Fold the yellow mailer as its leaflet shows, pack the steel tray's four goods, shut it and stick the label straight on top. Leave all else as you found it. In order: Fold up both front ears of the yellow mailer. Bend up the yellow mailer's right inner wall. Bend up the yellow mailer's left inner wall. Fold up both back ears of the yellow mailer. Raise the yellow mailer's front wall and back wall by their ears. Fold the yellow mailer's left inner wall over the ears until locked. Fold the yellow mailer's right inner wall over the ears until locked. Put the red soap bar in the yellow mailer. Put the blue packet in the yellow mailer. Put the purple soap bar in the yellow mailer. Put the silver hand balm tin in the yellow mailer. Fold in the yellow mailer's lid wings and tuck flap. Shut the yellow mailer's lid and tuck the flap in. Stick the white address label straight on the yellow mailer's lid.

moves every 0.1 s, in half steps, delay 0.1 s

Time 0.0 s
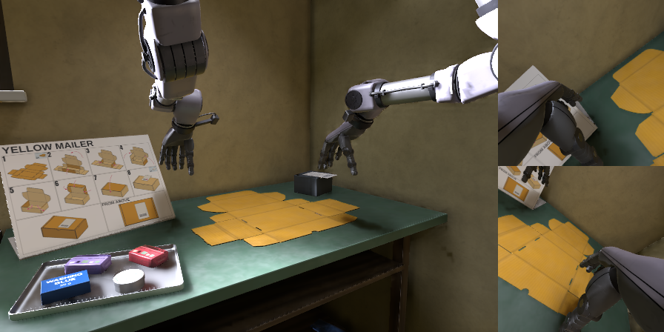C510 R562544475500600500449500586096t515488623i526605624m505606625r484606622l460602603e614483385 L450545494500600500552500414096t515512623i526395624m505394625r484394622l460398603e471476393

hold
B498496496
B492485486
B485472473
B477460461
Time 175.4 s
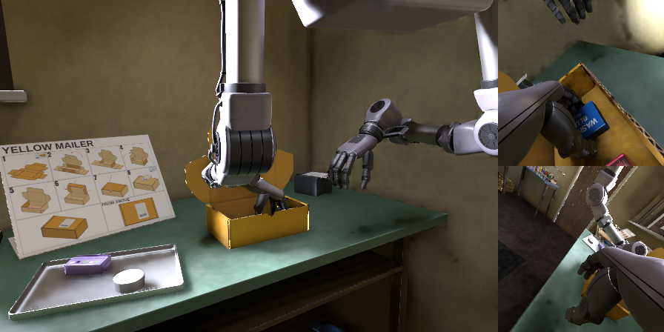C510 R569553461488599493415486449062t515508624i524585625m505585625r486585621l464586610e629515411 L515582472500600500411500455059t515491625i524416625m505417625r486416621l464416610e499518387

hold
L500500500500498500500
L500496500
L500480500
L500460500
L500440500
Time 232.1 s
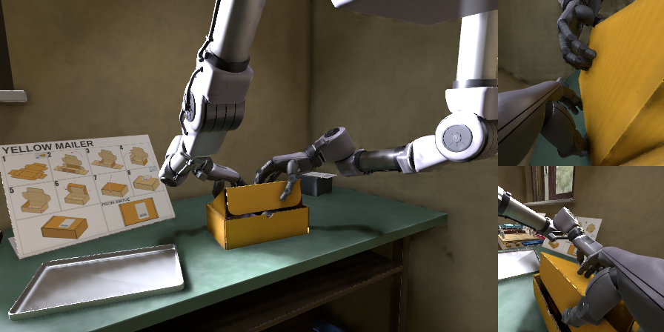C510 R514557463451581468420472552068t518504624i524585626m505589625r486588621l465580610e607518407 L486570484510596526414521455054t514488624i524419625m505419625r486419622l465418610e486500397

R502516489506490492500
R501512491504490492500r500499500 Lt502499500
R499512492
Rr500500499
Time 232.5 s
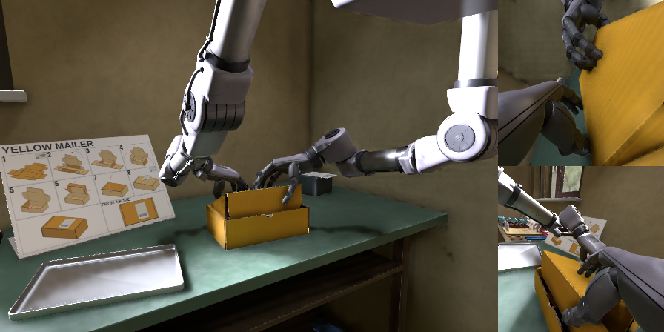C510 R515558462455585472417471548069t518504624i524586626m505591625r485589622l465580610e607518405 L486570485510596526414521455054t515488625i524419625m505419625r486419622l465418610e486500397

hold
R498508494
Rr500499501 Lt501500499
R498508494496494495500
R499508492496492489500
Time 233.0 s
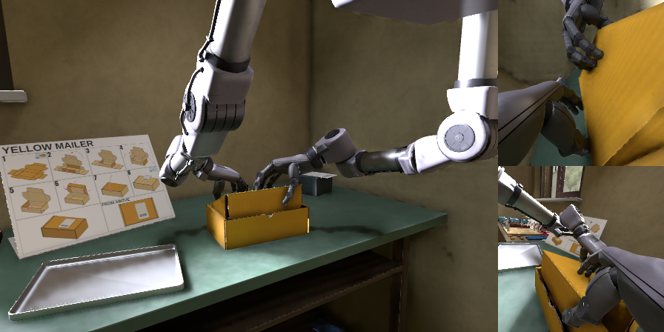C510 R515558462455584472417471547070t518504624i524586626m505591625r485590621l465580610e607518405 L486570485510596526414522454053t515487624i524419625m505419625r486419622l465418610e486500397

R502510489496488482500
R504512486494484477500r500499500
R505514485494480470500r500499500 L497496499
R504516488493478469500r500499500 L487476498t501501501
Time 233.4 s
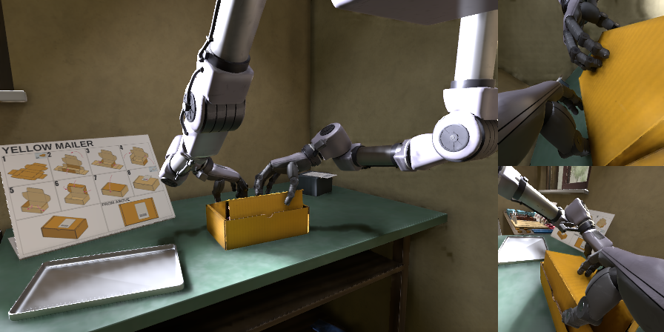C510 R515559461466588468411481542070t517503624i524586626m505592625r485592621l465580610e606518407 L486570485510596526414522454053t516487624i524419625m505419625r486419622l465418610e486500397

R506518492495480468500r500499500 L477452495
R507520495496484472500r500499500 L473438471t499500500
R508518497496486478500 L474434439
R507514495497492486500t500499500i500502500m500503500r501492501l498508500 L479442418500500500500
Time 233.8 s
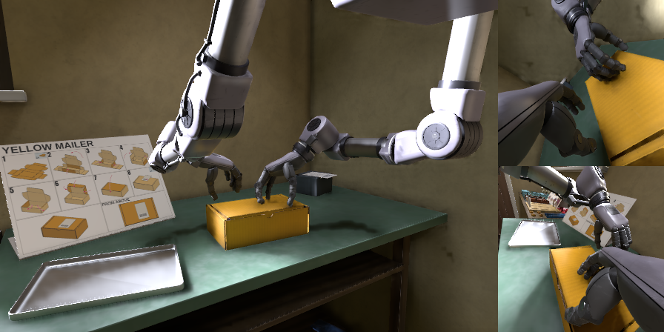C510 R517562460488592464405499531063t515507624i524585626m505585626r485595621l465580610e601517413 L481559481510596526414521454054t516488624i524419625m505419625r486419622l465418610e485503392

Rt500496500i500504500m500505500r501492501l499506500 L483446415
Rr501491501l499504500 L487456426
R505508496r501492501l500502500 L490466442
Rr501492501l499503499 L494480466
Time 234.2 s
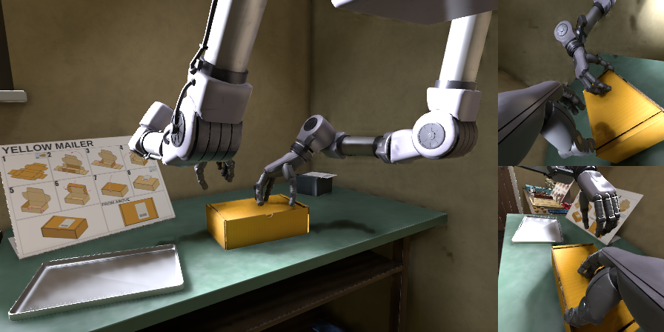C510 R517562460492593464404502529070t515504624i524589626m505589626r485593621l464587610e599517414 L477548464509596526414521454054t515488624i524419625m505419625r486419622l465418610e485510375

Rr501492501 L499492485
Rr501492501 L501500497
Rr501492501
hold
hold
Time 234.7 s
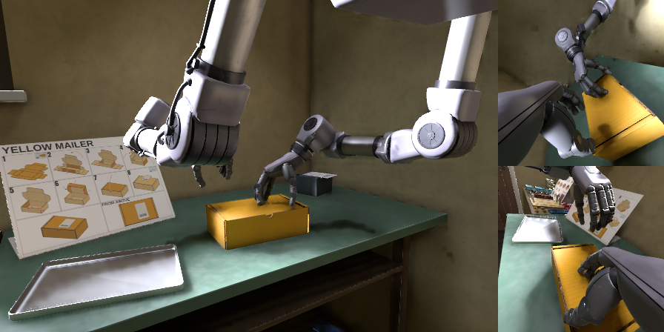C510 R517562460492593464404502528071t515504624i524589626m505590626r485590622l463588609e599517414 L477546461510596526414521454054t515488624i524419625m505419625r486419622l465418610e484510371

hold
hold
L503502497
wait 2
L502500499
hold
R507504495t500502500m500498500r500495500l500499500 L501500496t500498500i500502500m500502500r500502500
